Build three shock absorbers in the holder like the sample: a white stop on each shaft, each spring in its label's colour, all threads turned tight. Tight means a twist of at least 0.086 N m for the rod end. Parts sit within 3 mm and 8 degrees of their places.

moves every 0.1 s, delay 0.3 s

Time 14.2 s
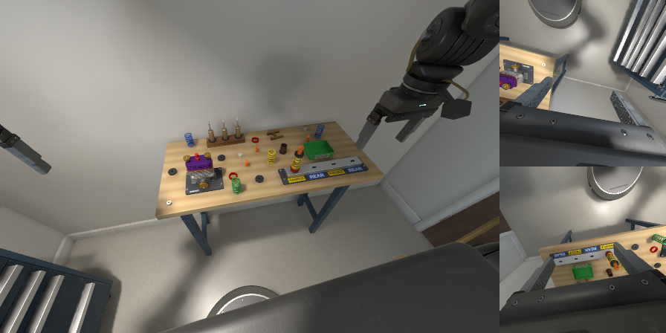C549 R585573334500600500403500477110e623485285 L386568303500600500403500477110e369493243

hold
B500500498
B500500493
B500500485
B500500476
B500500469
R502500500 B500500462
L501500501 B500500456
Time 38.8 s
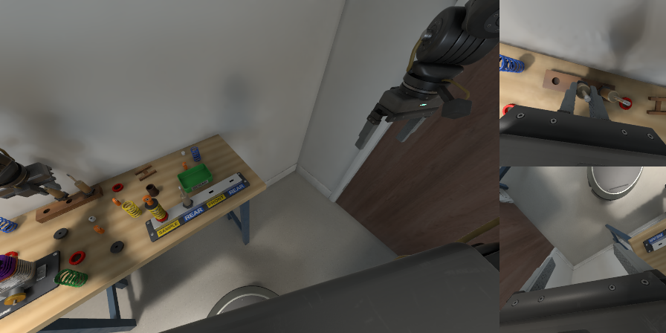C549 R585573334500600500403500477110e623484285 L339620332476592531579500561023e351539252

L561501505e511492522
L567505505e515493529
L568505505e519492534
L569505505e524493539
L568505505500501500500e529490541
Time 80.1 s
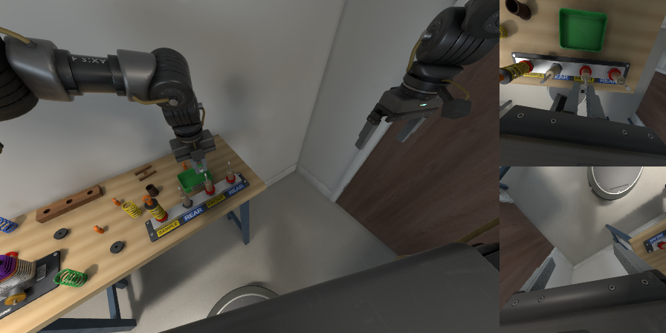C549 R585573334500600500403500477110e622484285 L466609341500600500589500546015e418520307

hold
hold
L500512499
L499523499
L499530499
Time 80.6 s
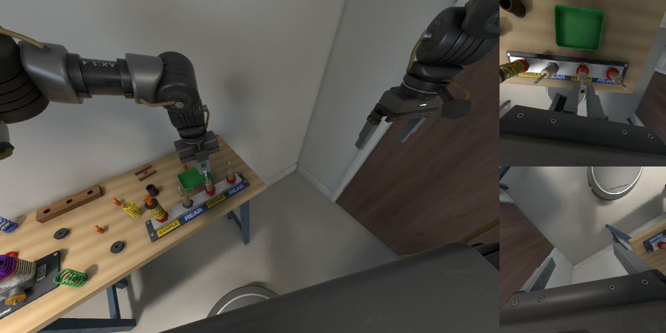C549 R585573334500600500403500477110e622485285 L467610341500600500589500546015e419521307

L500527500
L500522500
L500516499500500500512
L500508500
hold
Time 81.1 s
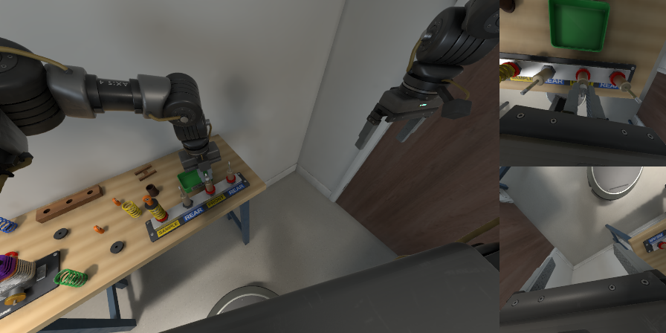C549 R585573334500600500403500477110e623484285 L467620341500600500589500546015e419527309

hold
hold
hold
L500486499500500500505e501487497
L499472500501500500500
L497462504502501501500
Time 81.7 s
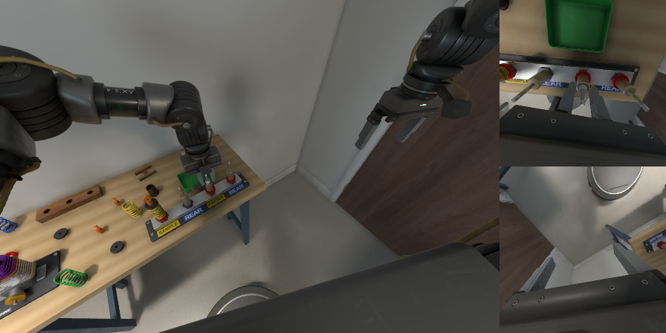C549 R585573334500600500403500477110e623484285 L467623341500600500589500546027e420531310

L493464508503503502500
L484476518506506503500
L475493528509508504500
L466510539512511505500
L461518546515513506500
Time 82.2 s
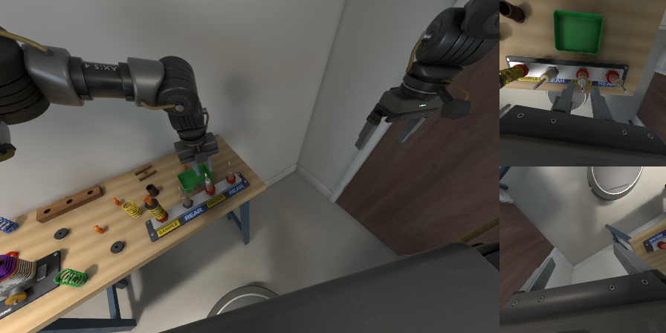C549 R585573334500600500403500477110e622485285 L465610343498600503590500544032e419521308

L458522550517514505500
L458522551518514505500e478515498
L458521550518514504500
L459521550519515503500
L460521549519514502500e465535495
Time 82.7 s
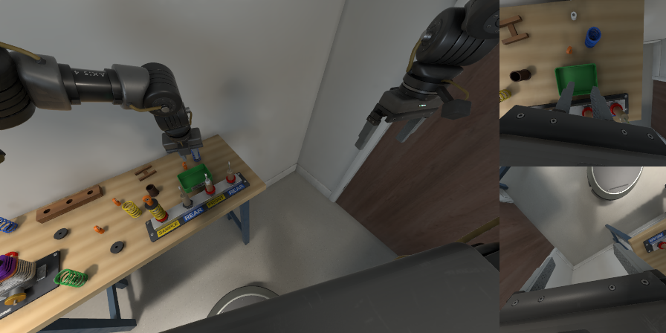C549 R585573334500600500403500477110e623485285 L448616364493596526597500525032e413523306

L462522547518513501500e467538494
L468526539515511500500e473541495
L477530528511509500500e481542497
L488529515507505500500e489536499
L496524507
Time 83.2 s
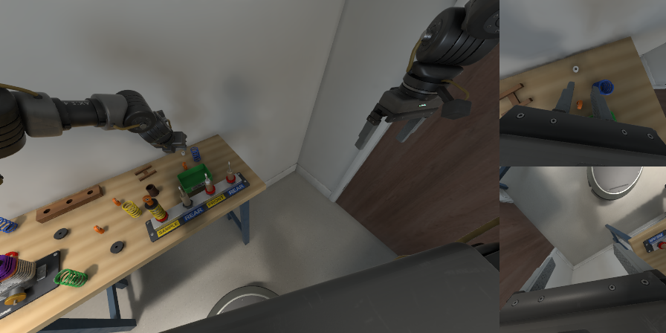C549 R585573334500600500403500477110e623485285 L428627389500583556600500500032e398540304

L500514502
hold
hold
hold
L500509506
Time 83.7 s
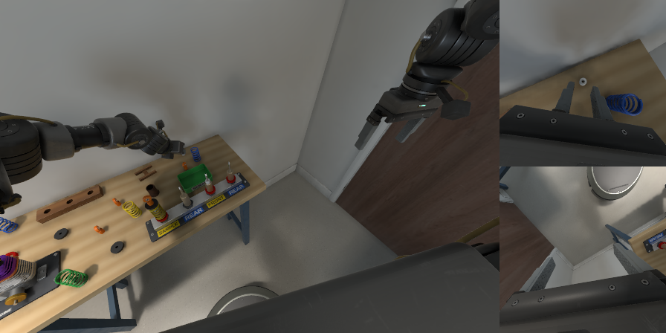C549 R585574334500600500403500477110e623485285 L425637393502580560600500496032e396551304

L501517513
L502520515
L502515512
L500508507
L500503502
hold
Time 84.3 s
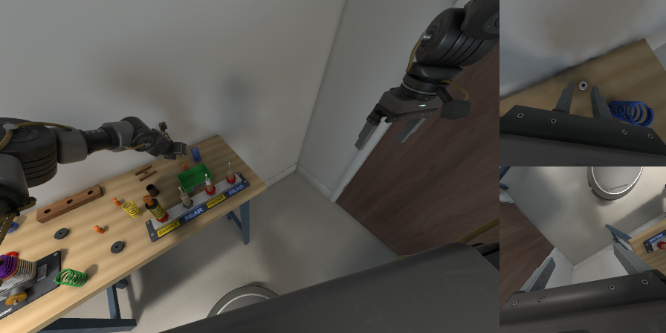C549 R585573334500600500403500477110e623485285 L425642397503580560600500496032e400556306

L500500499500500500468
L500500500
hold
hold
hold
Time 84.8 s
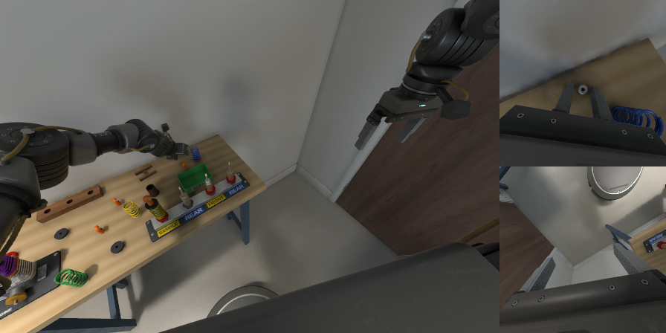C549 R585573334500600500403500477110e623485285 L425645399503580560600500496023e402558307

hold
L500486500
L501470500
L504455497
L511452491500499500500
L523457482500498500500
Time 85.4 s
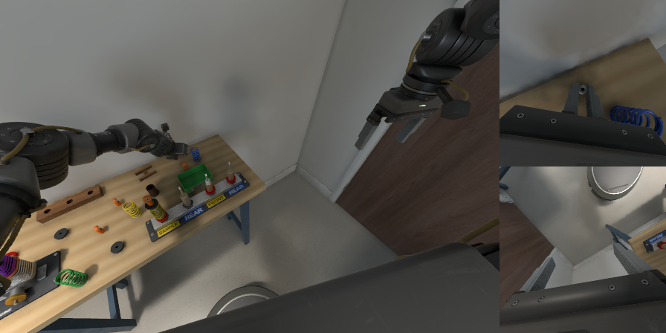C549 R585573334500600500403500477110e623485285 L425643399502580560600500496014e401557307

L536467474499497500500
L546477468499496500500e513473502
L551481464499496500500
L553483462500496500500
L554482461500496500500
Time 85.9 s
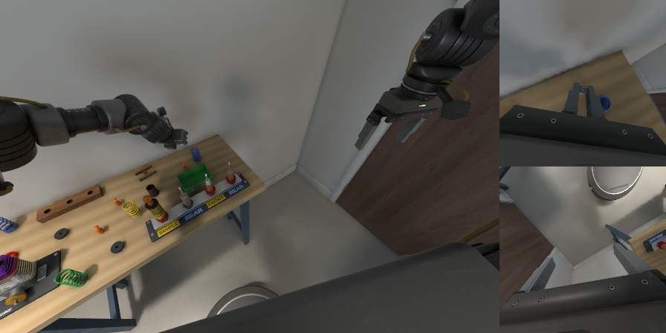C549 R585573334500600500403500477110e623485285 L435622391501580561600500499014e400539305

L553482462500496500500
L552483462499495500500
L552484463499495500500e548480507
L551484463499496500500e551480505
L546486467500496500500e551478501
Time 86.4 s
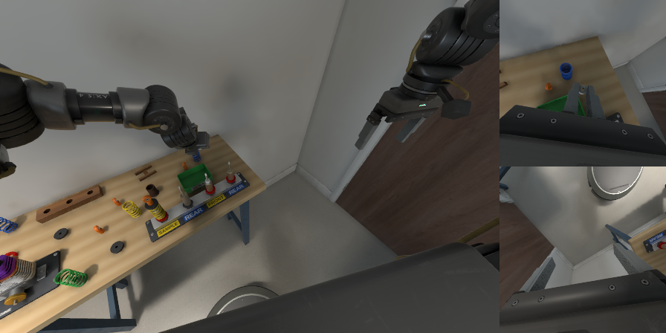C549 R585573334500600500403500477110e623485285 L458613375497579561600500505014e410531308

L538491472500497500500e548477497
L527500480500497500500e538484497
L516507487e523497500
L507507494
hold
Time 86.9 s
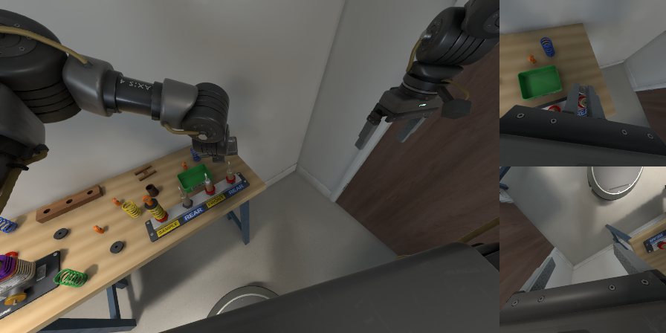C549 R585573334500600500403500477110e622484285 L482606357493579560599500512014e437519309

hold
L500500500
hold
L500507500
L500518500499500500500
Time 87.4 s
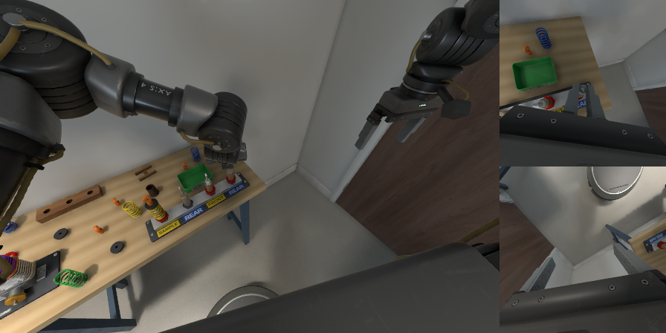C549 R585573334500600500403500477110e623485285 L485608355492580560599500513014e440520309

L500527500
L501528500
L500524500
L500519499
L500512500500500501513
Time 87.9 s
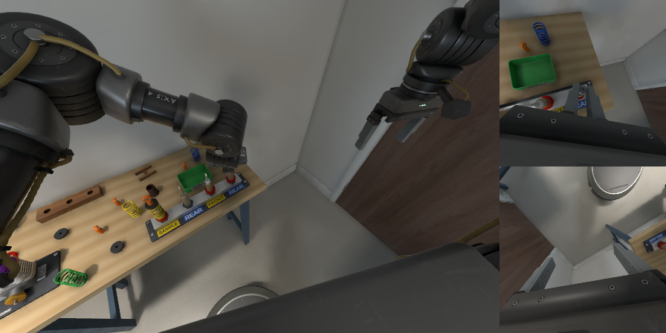C549 R585573334500600500403500477110e623485285 L485615355492580559599500513014e441527311

hold
L500501500
hold
hold
hold
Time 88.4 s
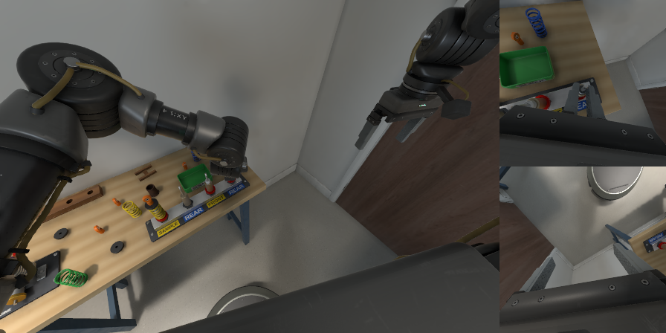C549 R585573334500600500403500477110e623485285 L485622355492580559599501513023e442531312

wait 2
L500484500500500499527
L500467500
L498450499
L495446498e491454484
L484456494497500499500e484453481
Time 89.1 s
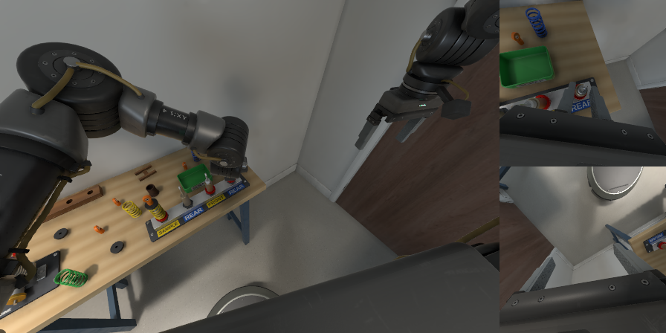C549 R585573334500600500403500477110e622485285 L485621355492580559599500513027e442530312

L472474489494500499500e471466484
L455497483490500499500e451488490
L442512478487500498500e438501491
L435519476485500498500e431509489
L434520474485500498500e430517486
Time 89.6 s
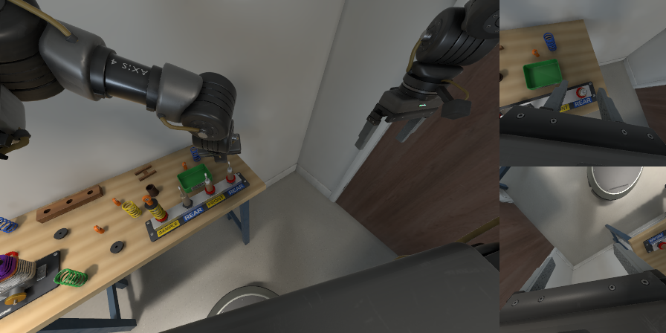C549 R585573334500600500403500477110e622485285 L480600353493582557599500513054e433511305

L436520474486500498500e432519481
L436520474486500498500
L435519474485500498500
L435519473485500499500
L435519474486500499500
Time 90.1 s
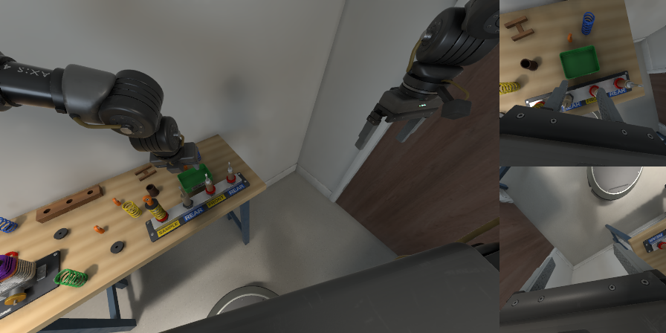C549 R586573334500600500403500477110e623485285 L450607341496593537599499513054e402516299

L436519474486500499500e459513470
L442517477487500498500e466512472
L451516480489500499500e475510478
L464516485492500499500e485511487
L476516490495500500500
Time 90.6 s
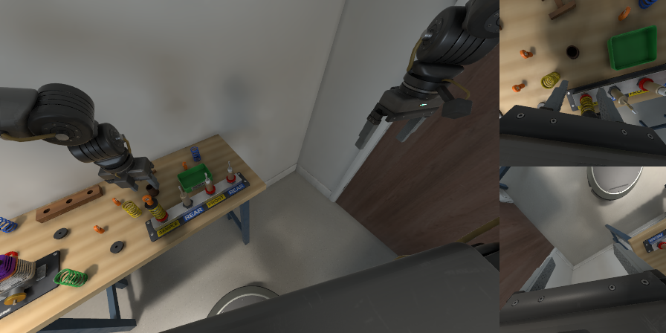C549 R585573334500600500403500477110e623485285 L416618327499599511599499513054e373525281

L489511496
L497504499499500500500
hold
L500499500
hold
